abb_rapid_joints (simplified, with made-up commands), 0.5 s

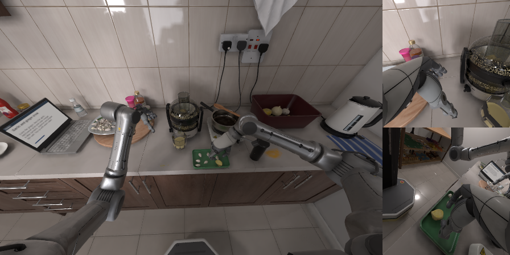R joints 39 55 -44 120 93 -71 -44, 501 -164 40, 0 0 -100, -22 97 0, 21, tips 15 24 122, 17 77 123, 7 47 80, -11 44 71. L joints 30 12 -3 111 24 -91 42, 685 175 133, 8 -50 -86, -99 -15 -1, 101, tips 9 7 134, 25 -110 136, 6 -110 136, -11 -110 132. Torso joints 795. Base. Head -3 43. Camera 139 -5 599, 73 -4 -68, -5 -100 0
T_ROB_R: MoveAbsJ [38.9,55.3,-43.9,119.8,92.7,-71.3,-43.9], v10, fine, tool0;
T_ROB_R: g_MoveTo 21.4;
T_ROB_R: Set_thumb [15.4,24.2,122.2];
T_ROB_R: Set_index [17.3,76.7,123.4];
T_ROB_R: Set_middle [7.1,46.9,79.9];
T_ROB_R: Set_ring [-10.7,43.5,71.1];
T_ROB_L: MoveAbsJ [30.5,12.2,-3.5,111.4,23.9,-91.5,42.2], v10, fine, tool0;
T_ROB_L: g_MoveTo 100.9;
T_ROB_L: Set_thumb [9.2,7.2,133.7];
T_ROB_L: Set_index [24.7,-109.9,135.6];
T_ROB_L: Set_middle [6.0,-109.7,135.5];
T_ROB_L: Set_ring [-11.2,-110.1,131.5];
Set_torso [794.9];
Set_base [0.0,0.0,0.0];
Set_head [-2.9,42.9];

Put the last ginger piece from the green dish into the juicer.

T_ROB_R: MoveAbsJ [35.9,54.8,-45.7,120.0,89.4,-69.6,-45.1], v80, fine, tool0;
T_ROB_R: g_MoveTo 20.9;
T_ROB_R: Set_thumb [15.4,24.1,122.2];
T_ROB_R: Set_middle [7.1,46.9,80.0];
T_ROB_R: Set_ring [-10.7,43.5,71.2];
T_ROB_L: MoveAbsJ [30.5,12.2,-3.4,111.3,23.9,-91.4,42.2], v10, fine, tool0;
T_ROB_L: g_MoveTo 100.8;
T_ROB_L: Set_thumb [9.5,8.1,133.6];
T_ROB_L: Set_index [24.6,-109.7,135.7];
T_ROB_L: Set_middle [6.0,-110.4,135.5];
T_ROB_L: Set_ring [-11.2,-110.4,131.6];
Set_base [0.0,0.2,0.0];
